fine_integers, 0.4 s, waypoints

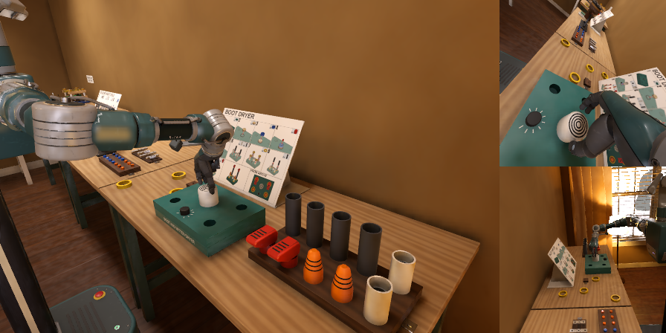R 421 -404 122, 3 -1 -100, 26 97 0, 63, tips 15 7 124, 24 86 126, 6 86 125, -10 42 57, -22 41 52. Base. Camera -3 -1101 498, 60 70 -37, 74 -67 -5
42088,-40408,12210,4049,30852,-82,6348,1471,748,12445,2353,8611,12565,594,8581,12528,-1040,4228,5723,-2182,4079,5202,0,0,0

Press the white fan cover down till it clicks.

42638,-38433,12943,4091,31114,67,6318,1470,804,12444,2349,8631,12560,590,8608,12527,-1041,4075,6260,-2089,3843,5788,-2,3,4
